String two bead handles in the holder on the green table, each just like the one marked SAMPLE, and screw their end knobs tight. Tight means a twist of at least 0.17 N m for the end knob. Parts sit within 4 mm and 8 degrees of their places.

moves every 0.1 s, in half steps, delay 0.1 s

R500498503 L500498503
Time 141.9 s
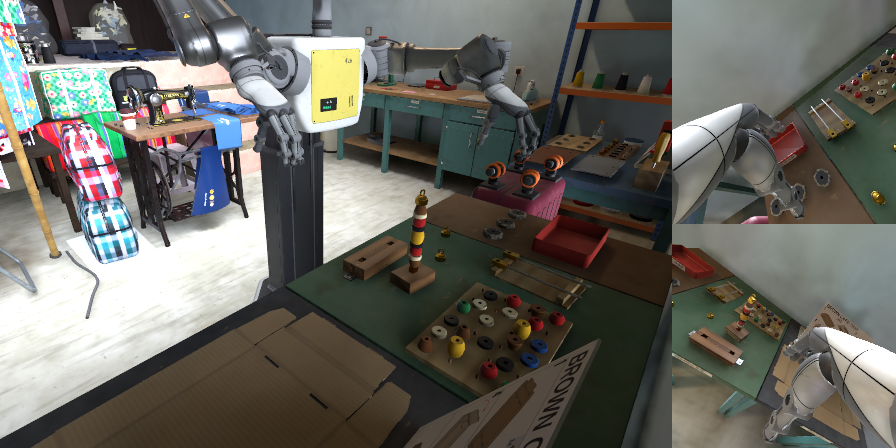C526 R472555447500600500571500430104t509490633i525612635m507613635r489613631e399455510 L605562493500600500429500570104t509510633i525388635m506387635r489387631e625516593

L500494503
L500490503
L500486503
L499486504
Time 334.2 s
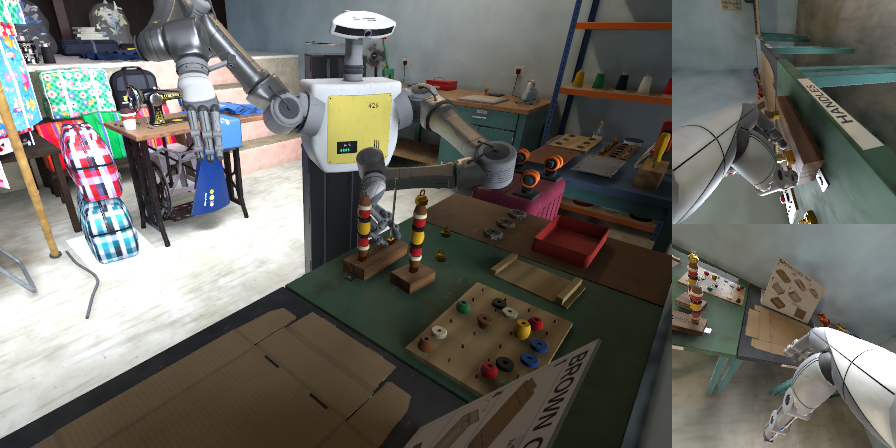C526 R436555456500600500535500406104t509490633i525612635m507613635r489613631e398483558 L536614465559559444567503574022t514477634i517422635m507454577r489455568e611580511

L486480515m500500502e485490490
L481468522503500504500e481486489
L477458525509500509500e487486489
L481440522518502518500e500486496
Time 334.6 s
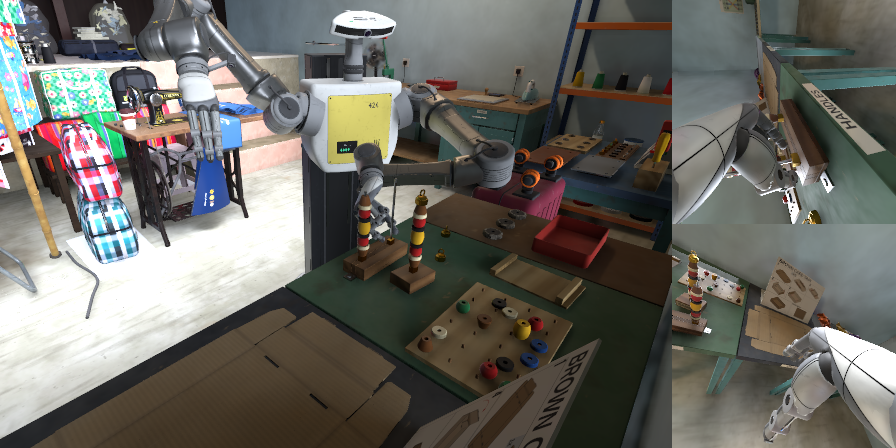C526 R436555455500600500535500406104t509490633i525612635m507613635r489613631e398483558 L534611467558559444567503574023t514477634i516422635m507453580r489457571e608578510

L488426516524504525500e512474499
L497416507527504526500e521470501
L502414501529502527500e523470502
L508412497531502528500
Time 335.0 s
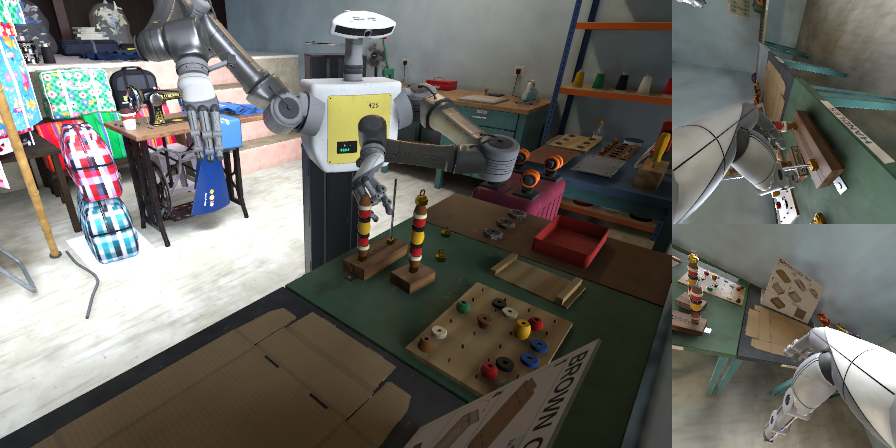C526 R436555456500600500535500406104t509490633i525612635m507613635r489613631e398483558 L530597471547576454568502573023t514477634i516422635m507453580r489457571e610573509

L510412494528504529500
L513412491528504529500
L516414490528504529500
L517414488529502527500
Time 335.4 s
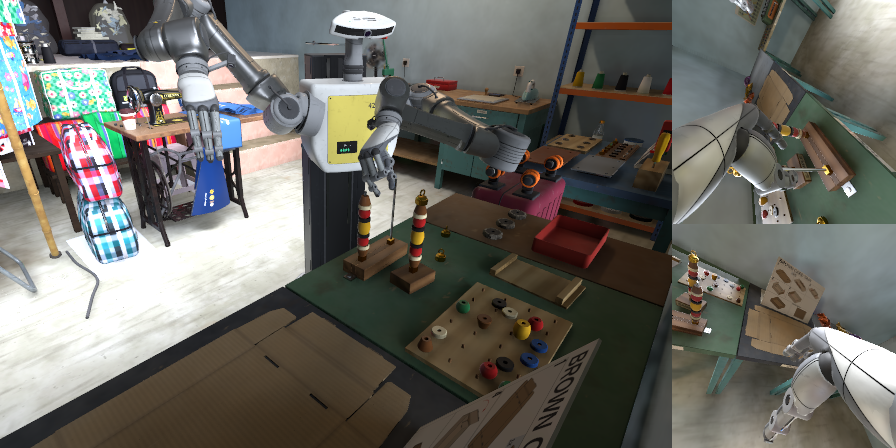C526 R436555455500600500535500406104t509490633i525612635m507613635r489613631e398483558 L530582470531590469569501572023t514477634i516422635m507453580r489457571e615567510

L519416484529502527500
L521418484529504527500
L525422481528504529500
L528436478526502525500
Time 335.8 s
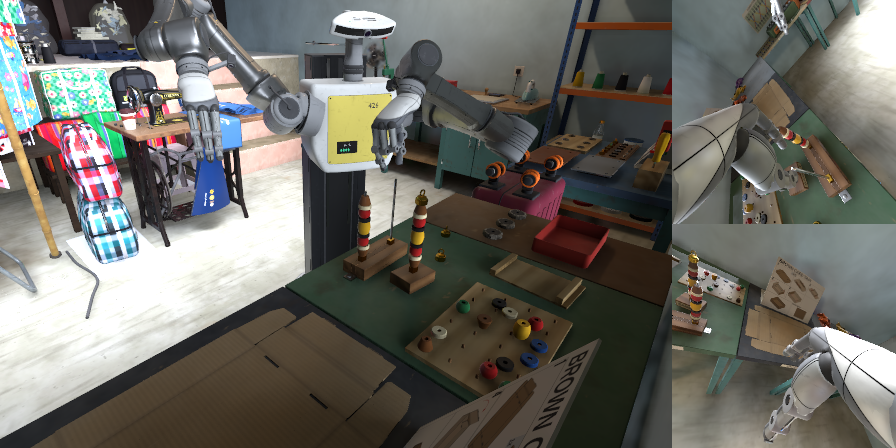C526 R436555455500600500535500406104t509490633i525612635m507613635r489613631e398483558 L533563467510599491571499570023t514477634i516422635m507453580r489457571e618560511

L531454477523502522500
L529486476517502519500
L529514476516502517500
L525522481515502514500
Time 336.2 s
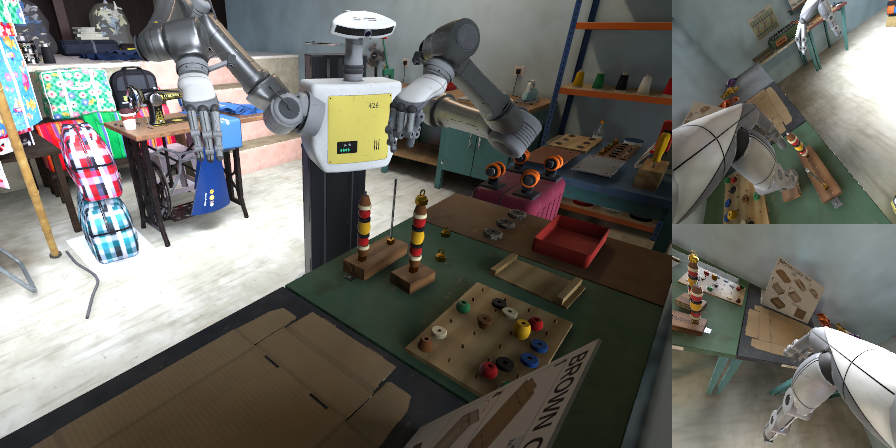C526 R436555456500600500535500406104t509490633i525612635m507613635r489613631e398483558 L538554463493599508573499568023t514477634i516422635m507453580r489457571e619558512

L519512487512500512500
L510496494509500509500
L505486498507500508500
L502486501
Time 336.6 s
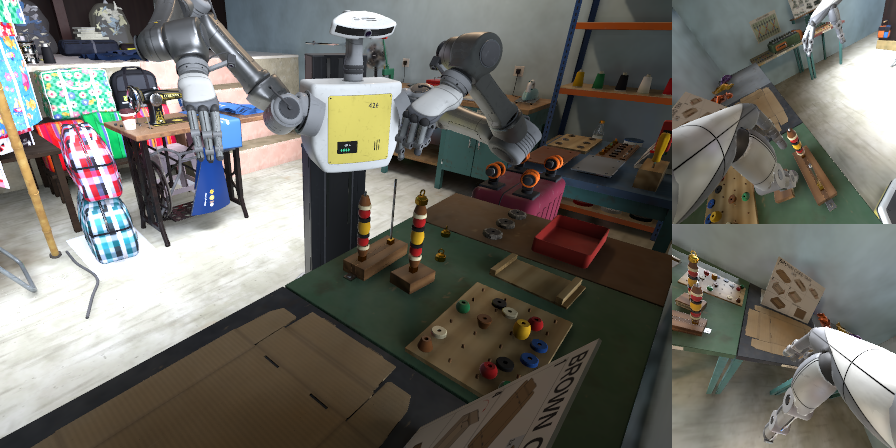C526 R436555455500600500535500406104t509490633i525612635m507613635r489613631e398483558 L542557460484597518574499568023t514477634i516422635m507453580r489457571e620562512

hold
hold
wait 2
L500498504
L502498505
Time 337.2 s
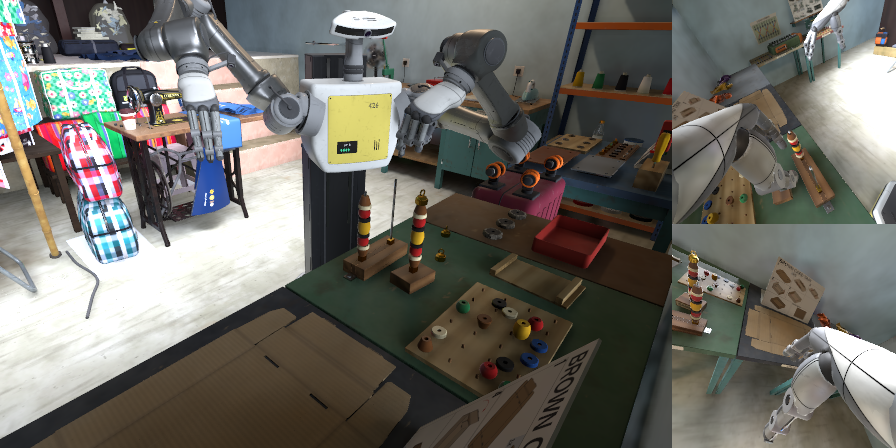C526 R436555455500600500535500406104t509490633i525612635m507613635r489613631e398483558 L542555459482597519574500568023t514477634i516422635m507453580r489457571e620562512

L502498505
hold
hold
B500499500
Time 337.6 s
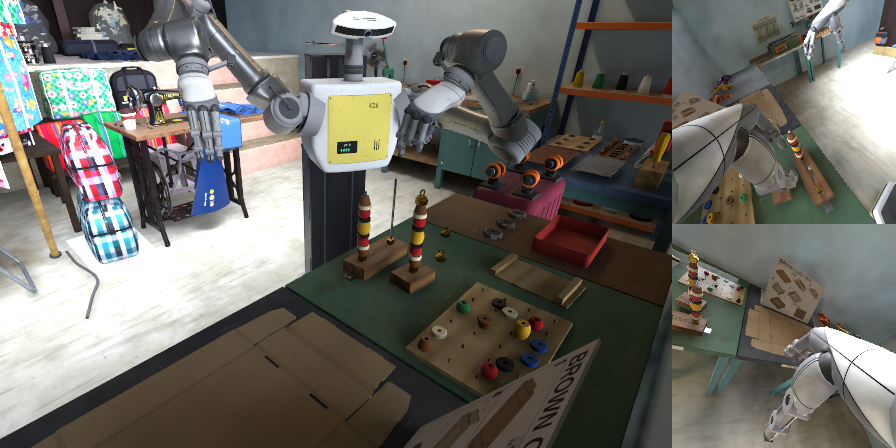C526 R436555456500600500535500406104t509490633i525612635m507613635r489613631e398483558 L542555460483597519574500568023t514477634i516422635m507453580r489457571e620562512

B503493500
B509481500
B516467500
B521455501
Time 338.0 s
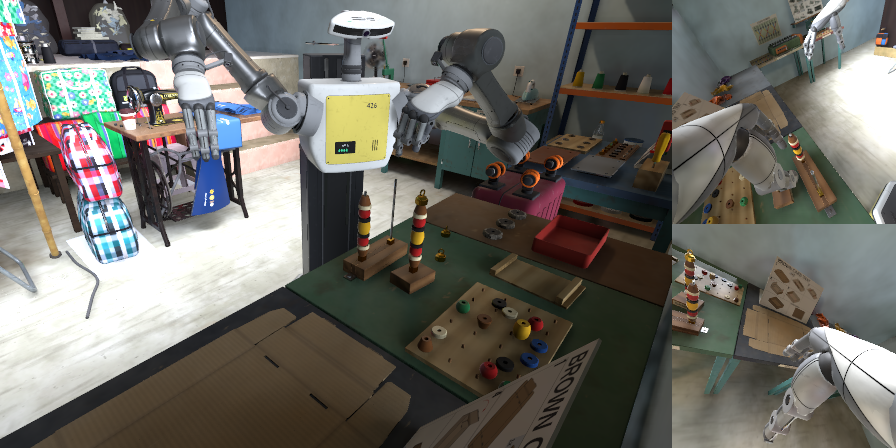C526 R433554453500600500535500406104t509490633i525612635m507613635r489613631e396483555 L539555457482597519574501568023t514477634i516422635m507453580r489457571e618562510

B524448501
B526445500
B525447500
B522453500
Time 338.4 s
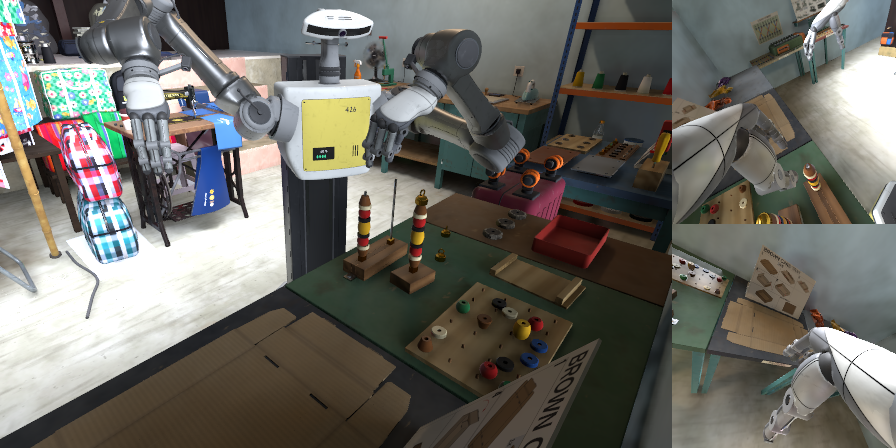C526 R418555436500600501535500406104t509490633i525612635m507613635r489613631e380484539 L524555441483597519574500568023t514477634i516422635m507453580r489457571e602562494

B517463501
B511475500
hold
hold
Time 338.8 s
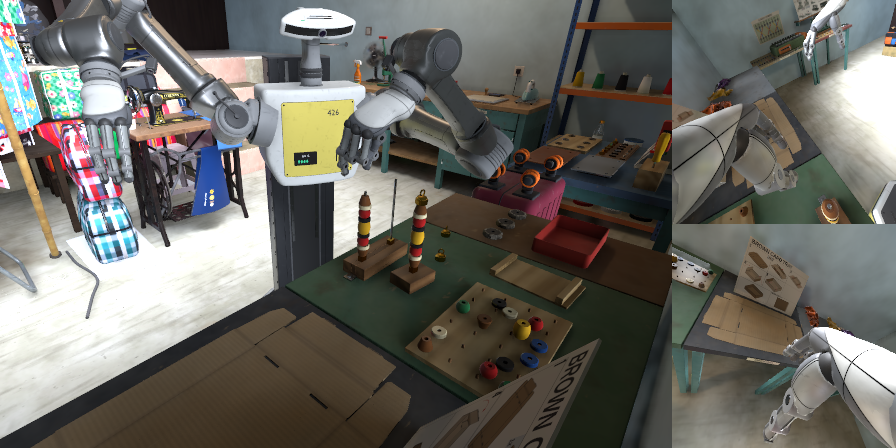C526 R405555423500600501535500406104t509490633i525612635m507613635r489613631e368483527 L511555428483597519574500568023t514477634i516422635m507453580r489457571e590562482

hold
hold
hold
hold
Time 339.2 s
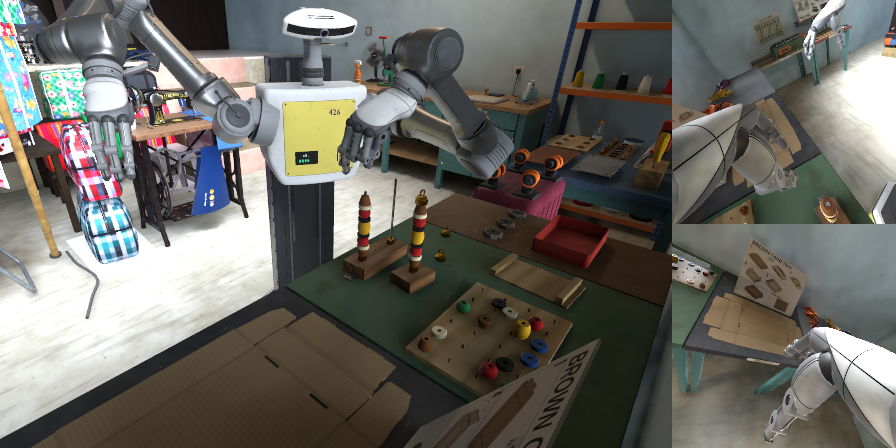C526 R406555425500600500535500406104t509490633i525612635m507613635r489613631e368483527 L512555429482597519574500568023t514477634i516422635m507453580r489457571e590562482

hold
hold
hold
hold
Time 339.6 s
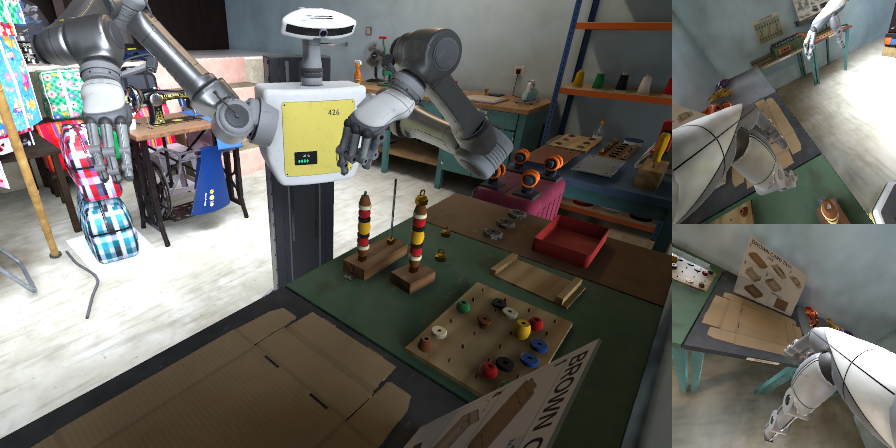C526 R406555424500600500535500406104t509490633i525612635m507613635r489613631e368483527 L511555429482597519574500568023t514477634i516422635m507453580r489457571e590562481

L502500501
L510504498500498500500
L520512494500494500500
L541524484501488503500
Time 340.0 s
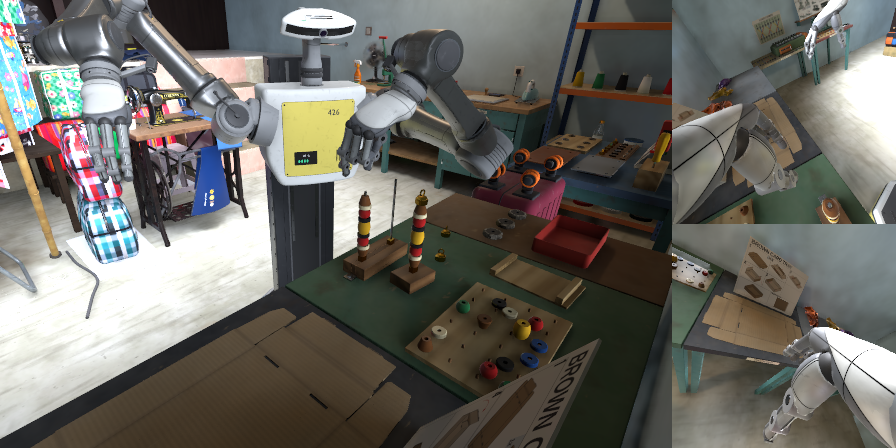C526 R405555424500600500535500406104t509490633i525612635m507613635r489613631e367483527 L512555428482597519573500568023t514477634i516422635m507453580r489457571e590562482

L557536474501484503500
L574546467501478503500
L580552463501476503500
L585556461501474503500
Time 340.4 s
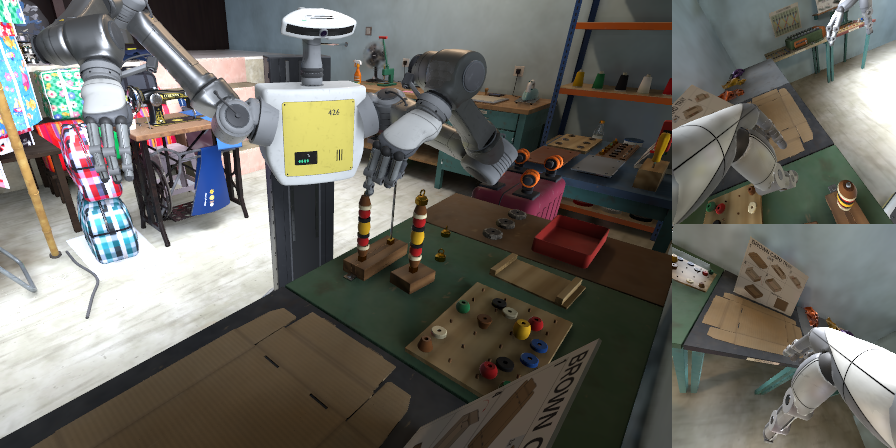C526 R406555424500600500535500406104t509490633i525612635m507613635r489613631e368483527 L522563423479596518565500576023t514477634i516422635m507453580r489457571e595568486

L585556461501474503500
L585556461501474503500
L583556460501476503500
L583556460499474502500
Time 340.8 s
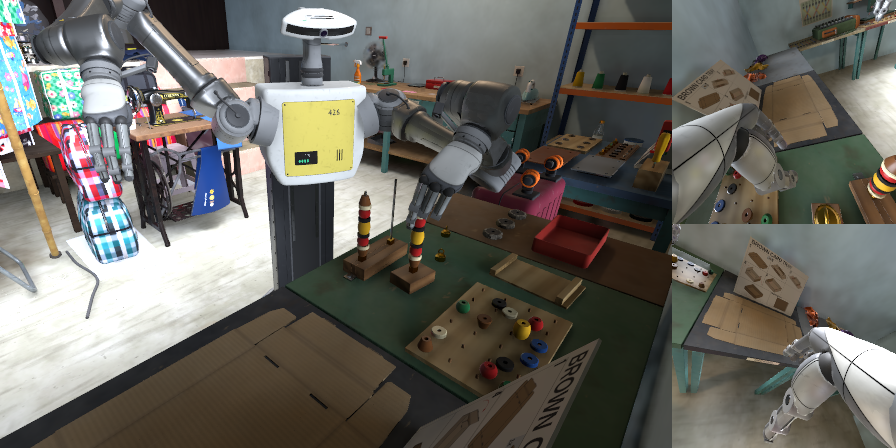C526 R406555424500600500535500406104t509490633i525612635m507613635r489613631e367484527 L540574414473595515550500586023t514477634i516422635m507453580r489457571e602575492

L585556461499474502500
L584554463501474503500
L585556461501474503500
L583558462499474502500
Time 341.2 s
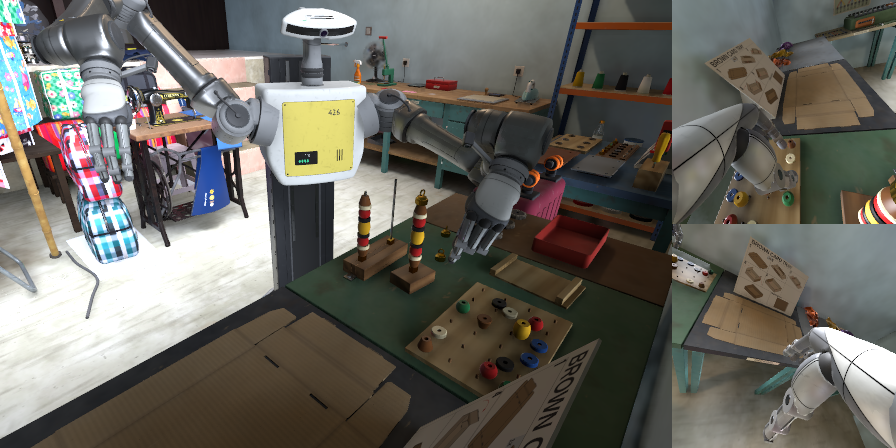C526 R406555424500600500535500406104t509490633i525612635m507613635r489613631e367484527 L559588404468594511532500595023t514477634i516422635m507453580r489457571e605580497

L577560464499474502500
L566562469499476502500
L551558476499480502500
L534546485499486502500
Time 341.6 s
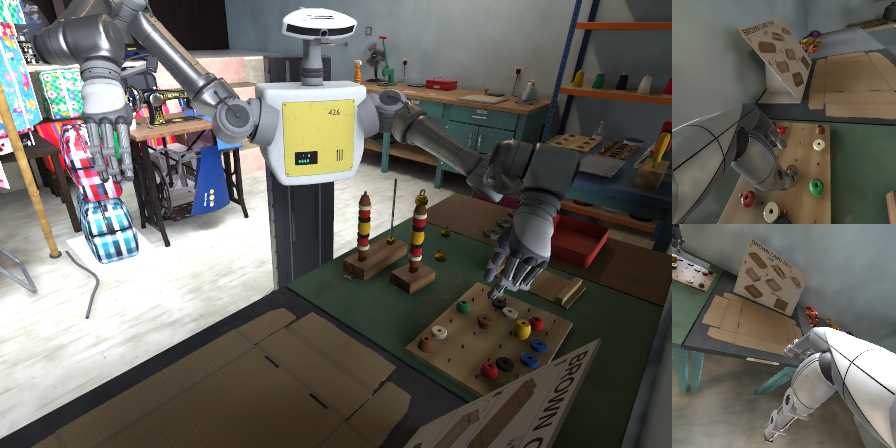C526 R406555424500600500535500406104t509490633i525612635m507613635r489613631e367484527 L574601396465594506515500599023t514477634i516422635m507453580r489457571e606585500

L519530493500490500500
L507514499
hold
L499498502
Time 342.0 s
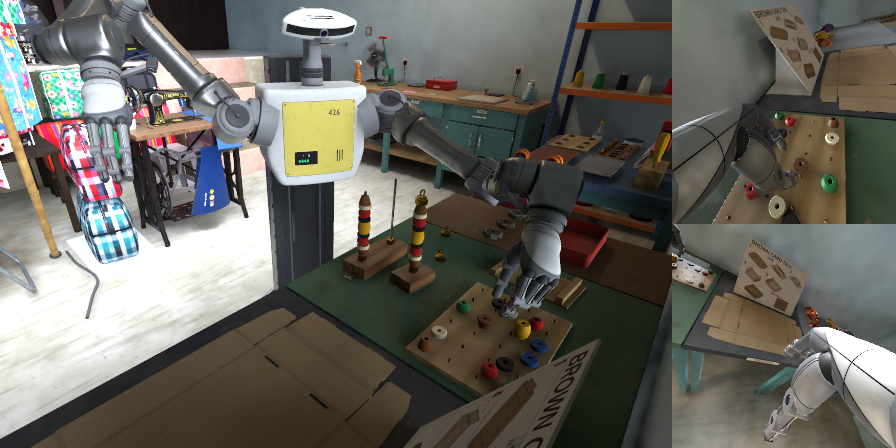C526 R406555424500600500535500406104t509490633i525612635m507613635r489613631e367484527 L577607395464593504509499600023t514477634i516422635m507453580r489457571e605588501

hold
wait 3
L499496502
hold
hold
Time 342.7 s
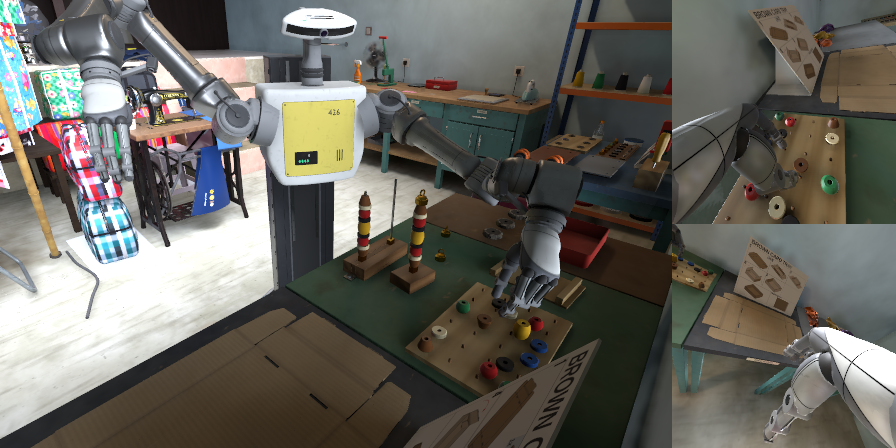C526 R406555424500600500535500406104t509490633i525612635m507613635r489613631e367484527 L577606395465593504509500600023t514477634i516422635m507453580r489457571e605588501

hold
L494502504
L485508504
L479520503
L478530505499500502500
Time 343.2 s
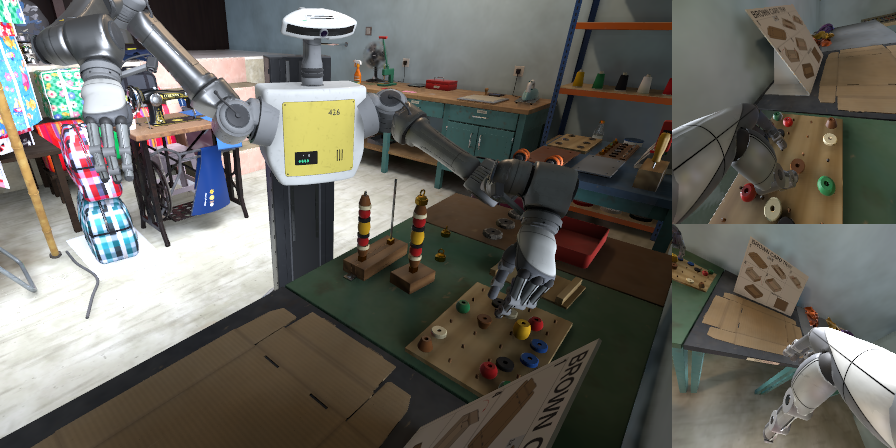C526 R406555424500600500535500406104t509490633i525612635m507613635r489613631e367484527 L576607395465593504509500600023t514477634i516422635m507453580r489457571e605589501

L485536504
L494532504
L501526503
L501518503
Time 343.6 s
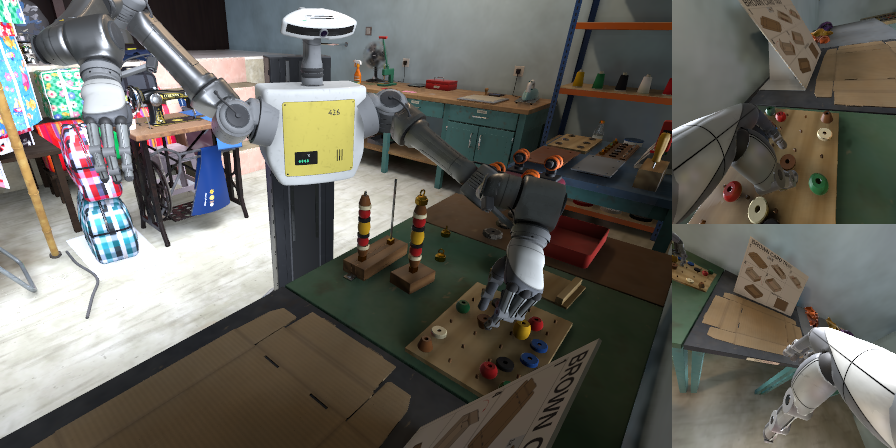C526 R406555424500600500535500406104t509490633i525612635m507613635r489613631e367484527 L572615395464593504509500600023t514477634i516422635m507453580r489457571e603593502

L501508503
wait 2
Lt500499500i500501500
Lt501496500i500504500
hold
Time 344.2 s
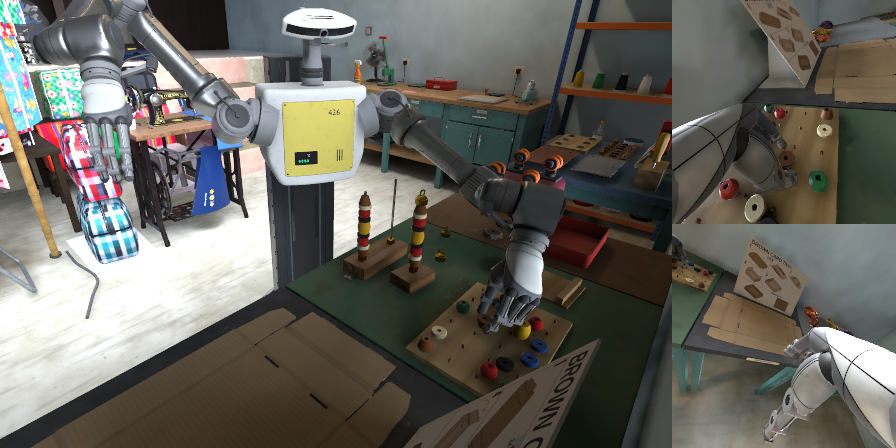C526 R406555424500600500535500406104t509490633i525612635m507613635r489613631e367484527 L572617395464593503509500600022t514476634i516423635m507453580r489457571e603594503

Lt501496500i500505500
Lt501497500i500505500
Lt501497500
Lt501497500i500505500
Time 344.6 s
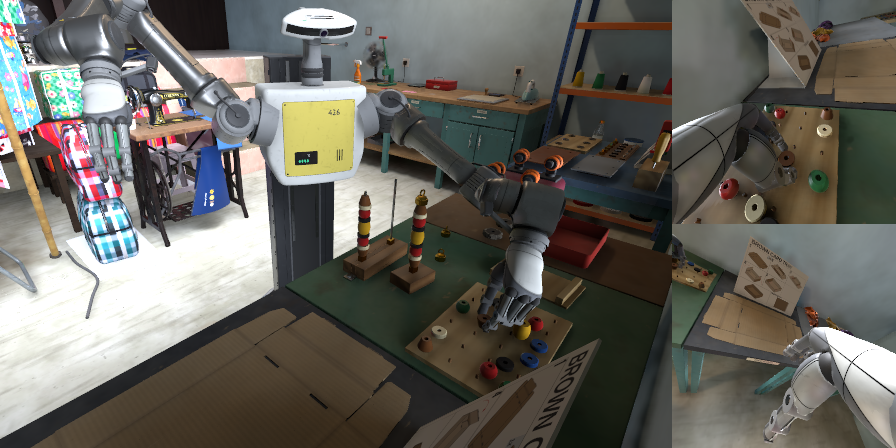C526 R406555424500600500535500406104t509490633i525612635m507613635r489613631e367484527 L572617395464593503509500600014t515471634i517428635m507453580r489457571e603594503

Lt501497500i500505500
Lt500501500i500501500
Lt500497499i500504499m500500498r500500499
Lt500496499m500500497r500500497
Lt500494499i500504499m500500496
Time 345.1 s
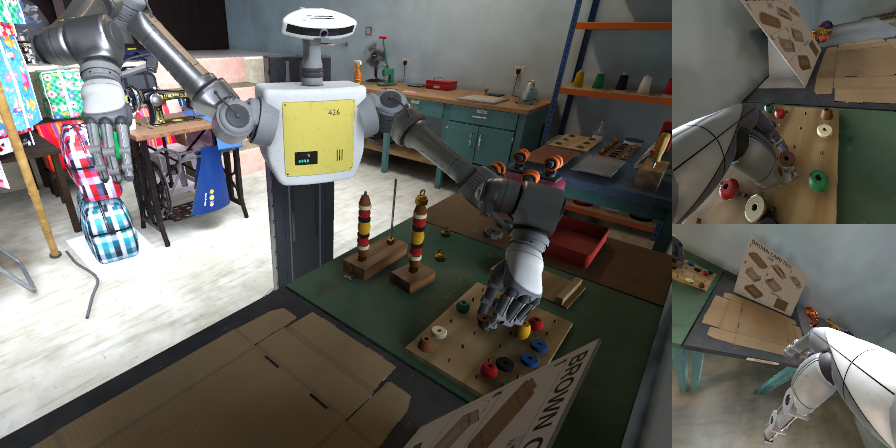C526 R406555424500600500535500406104t509490633i525612635m507613635r489613631e367484527 L572617395464593503509500600013t515471634i517431636m507453580r489457571e603594503

Lt500495499m500500496r500500497
Lt500495499r500499497
Lt500496499i501504499m500500497
hold
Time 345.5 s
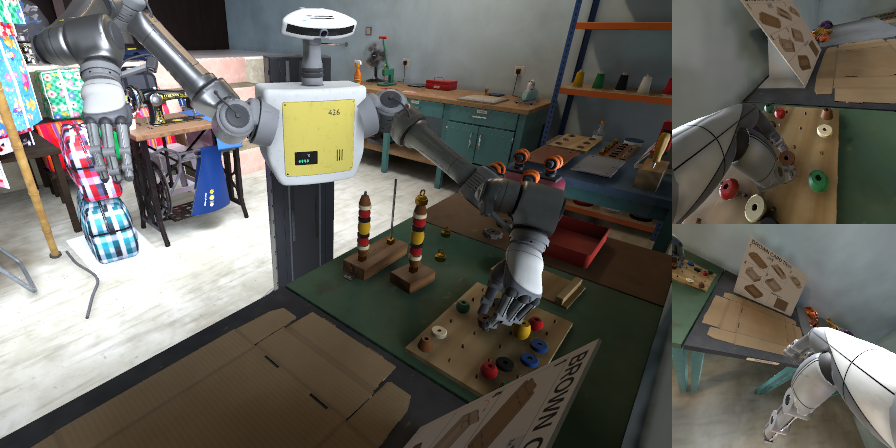C526 R406555424500600500535500406104t509490633i525612635m507613635r489613631e367484527 L572617395464593503509500600012t515470634i516431636m507453575r489456567e603594503

hold
L501486503
L501474503
L501464503498502499500
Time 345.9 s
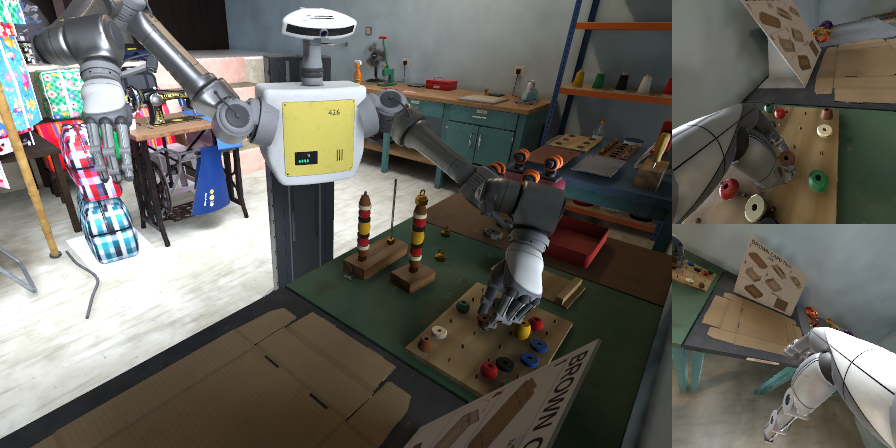C526 R406555424500600500535500406104t509490633i525612635m507613635r489613631e367484527 L572616395464593504509500600012t515470634i517431635m507453574r489455566e603594503

L502460505
L506444516500506500500
L510432529500510500500
L515428547500514500500
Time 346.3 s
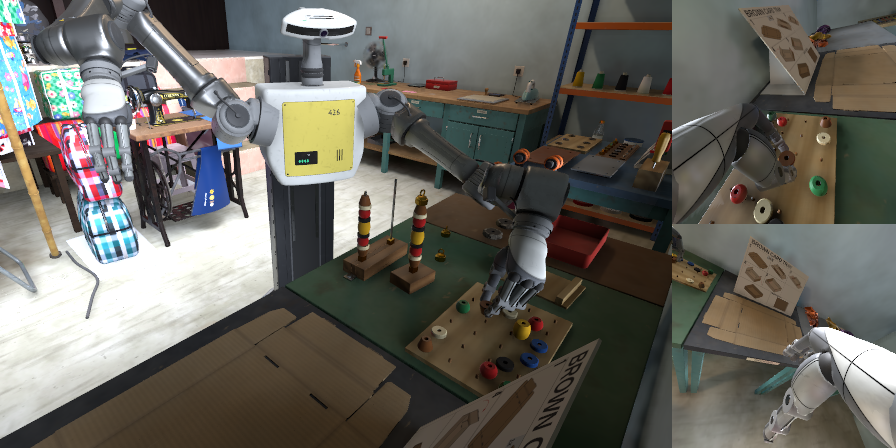C526 R405555424500600500535500406104t509490633i525612635m507613635r489613631e367484527 L572609395464593503511501599012t515470634i517431635m507453574r489455566e605590502

L519430562500514500500
L518436573502514501500
L516442578502516501500
L509448582502516501500
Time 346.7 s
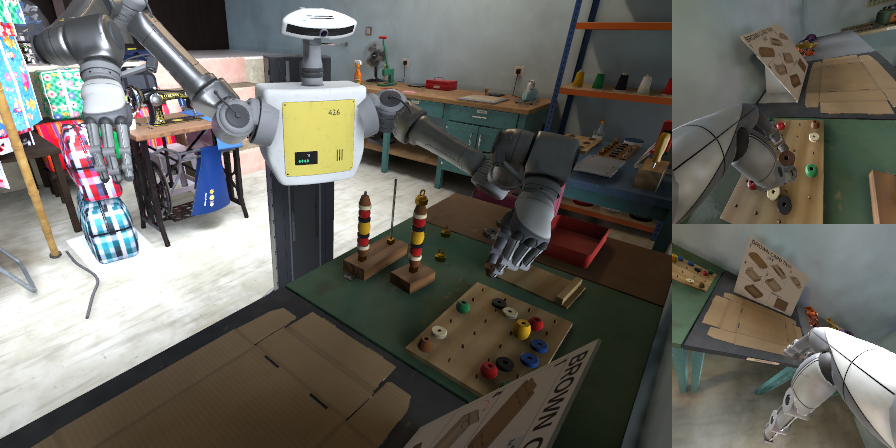C526 R406555424500600500535500406104t509490633i525612635m507613635r489613631e367484527 L576594407465594506520501598012t515470634i517431635m507453574r489455566e612585507

L502450583502516501500
L493450583502514501500
L487448583502516501500
L477450580502516501500
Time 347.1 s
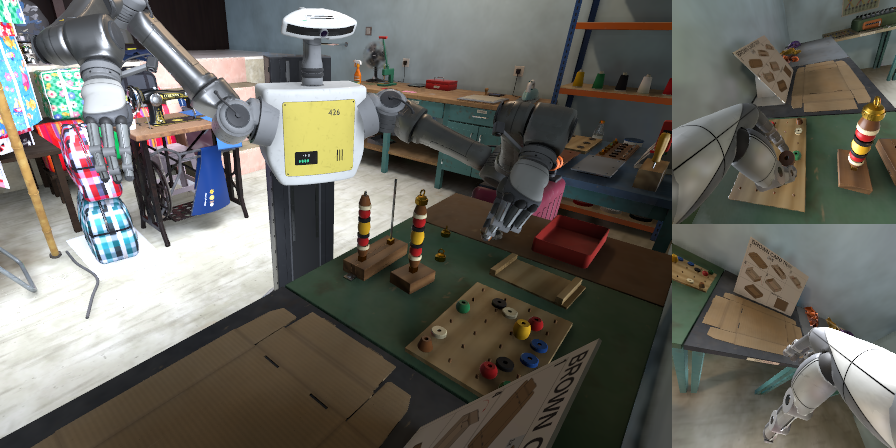C526 R406555424500600500535500406104t509490633i525612635m507613635r489613631e367484527 L576583424466594510530501595012t515470634i517431635m507453574r489455566e619583516

L468450576502516501500
L458450573504514502500
L451452570502516501500
L442456565502516501500
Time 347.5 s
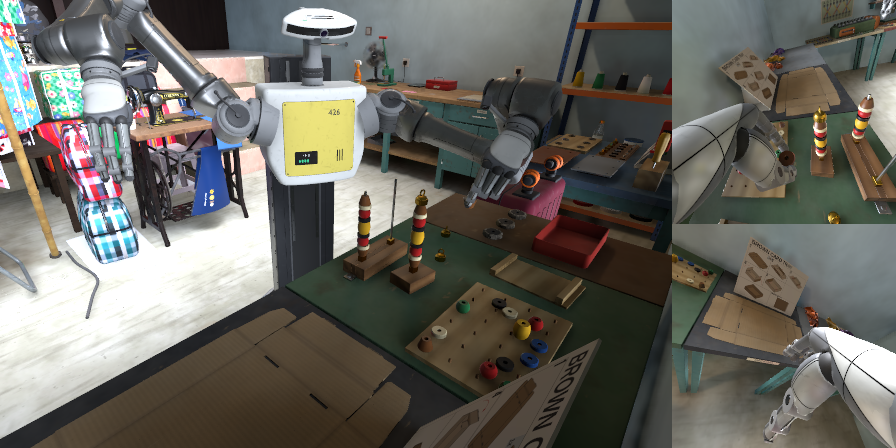C526 R406555424500600500535500406104t509490633i525612635m507613635r489613631e367484526 L571575438468594513539501592012t515470634i517431635m507453574r489455566e624579521

L436458560501516503500
L428464557501514503500
L424470552502514501500
L421484549502514501500
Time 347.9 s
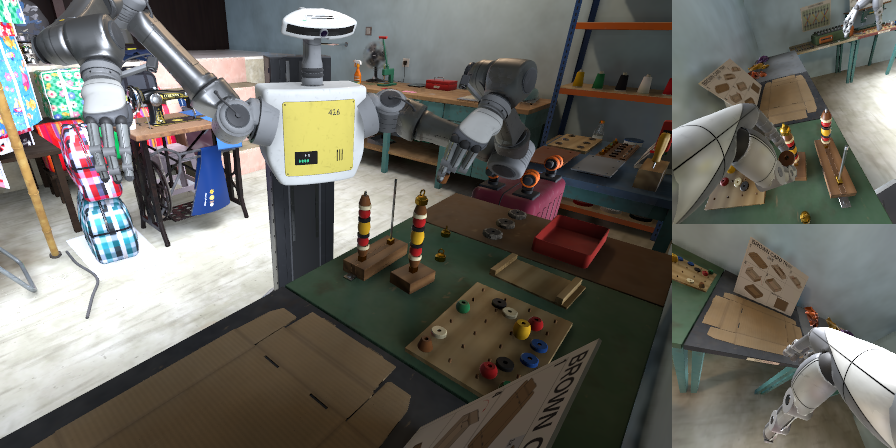C526 R406555424500600500535500406104t509490633i525612635m507613635r489613631e367483526 L559566450469594516548501588012t515470634i517431635m507453574r489455566e624576520

L425496541502514501500
L444508533502512501500
L467512522
L486510511501504503500
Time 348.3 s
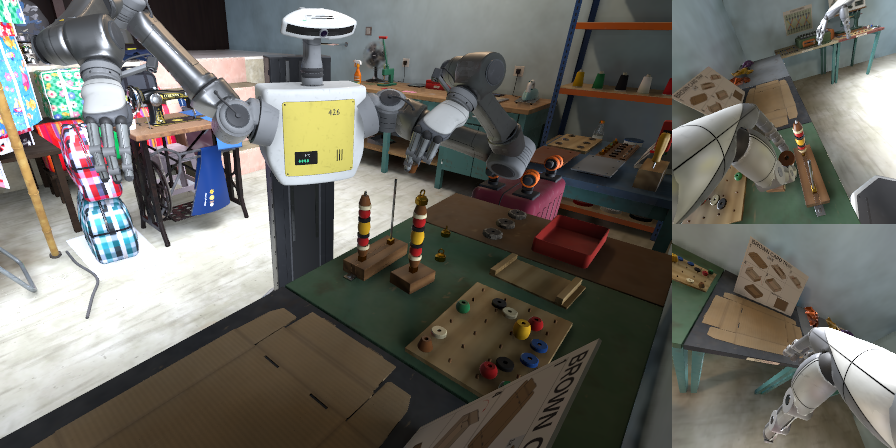C526 R405555424500600500535500406104t509490633i525612635m507613635r489613631e367483526 L543564460471594520557500582012t515470634i517431635m507453574r489455566e622575516

hold
hold
hold
hold
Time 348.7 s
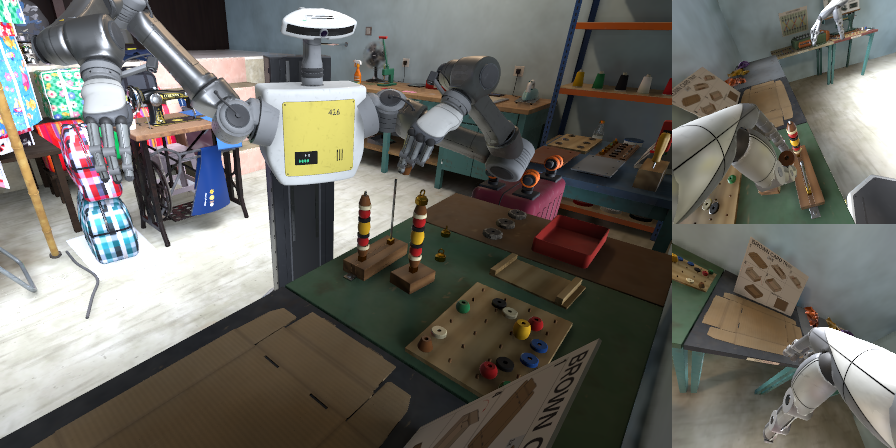C526 R406555424500600500535500406104t509490633i525612635m507613635r489613631e367483526 L541565461471593521558500581012t515470634i517431635m507453574r489455566e621576515

L494498508
L485500513
L480504515
L479508516
L485512513
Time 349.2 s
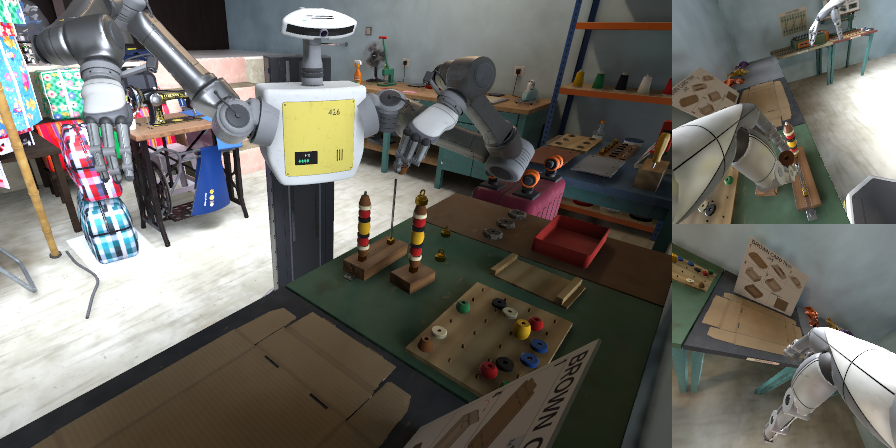C526 R406555424500600500535500406104t509490633i525612635m507613635r489613631e367484526 L539566463471593520558500581012t515470634i517431635m507453574r489455566e621576515

L495512506
L501508503
hold
hold
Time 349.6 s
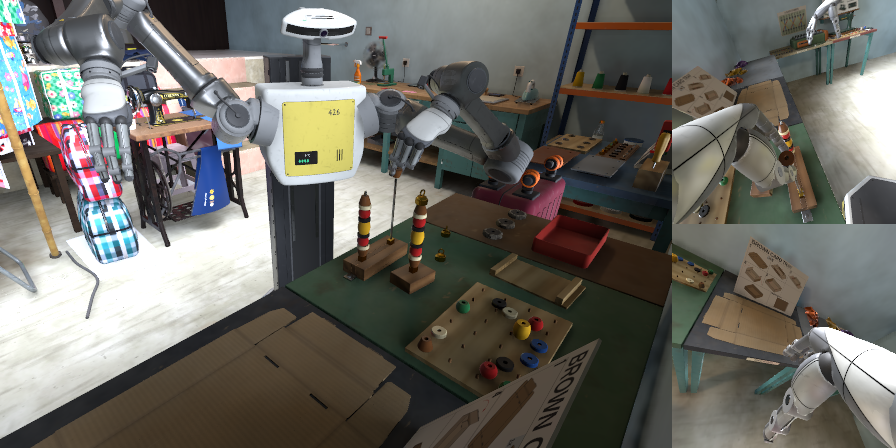C526 R406555424500600500535500406104t509490633i525612635m507613635r489613631e367484526 L537568464471593521558500581012t515470634i517431635m507453574r489455566e621578515

hold
L502500501
L504502502
L504506502
L501508503
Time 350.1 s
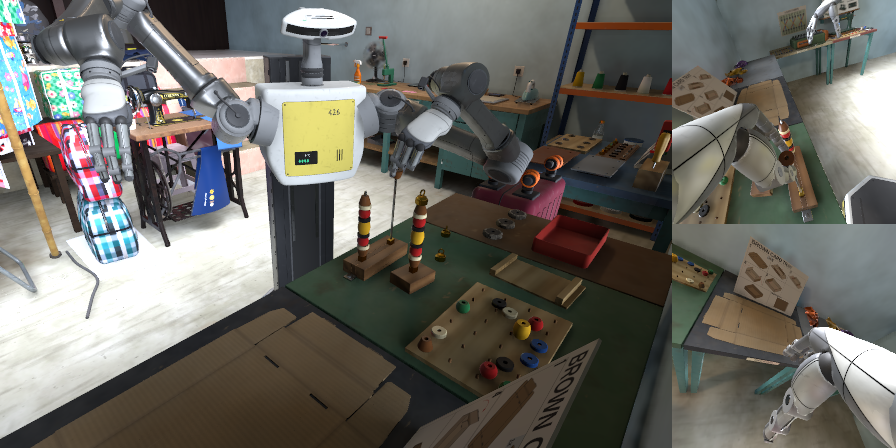C526 R406555424500600500535500406104t509490633i525612635m507613635r489613631e367484526 L537569464471593521558500581012t515470634i517431635m507453574r489455566e621578515

L501514503
L501526503e495526506
L501548503
L499568502
